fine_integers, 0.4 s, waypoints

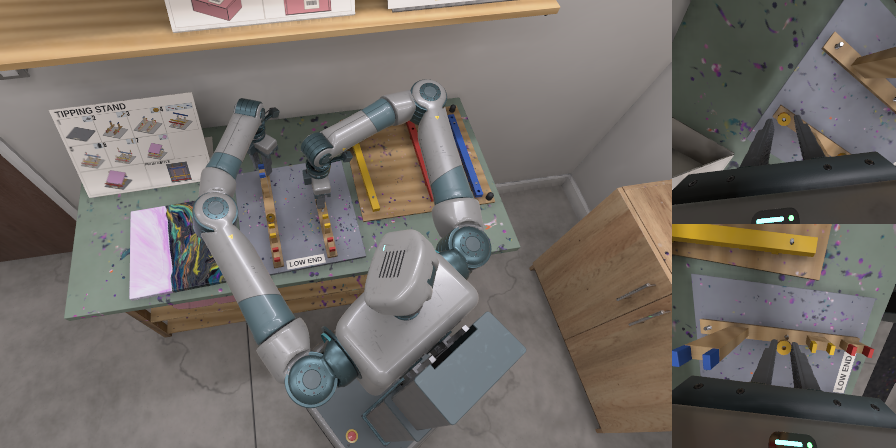R 503 -121 87, 0 0 -100, -88 48 0, 25. L 725 -54 81, -1 0 -100, -96 -29 1, 38. Base. Camera -43 283 1228, 35 -30 -89, -63 -77 1
50337,-12144,8708,15954,-27016,-14,2503,72454,-5443,8080,25220,-18704,-113,3813,0,0,0

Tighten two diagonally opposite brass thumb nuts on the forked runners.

50239,-11124,8567,16437,-26739,-59,6,72383,-5490,7104,25212,-18718,-84,3813,1,-3,2
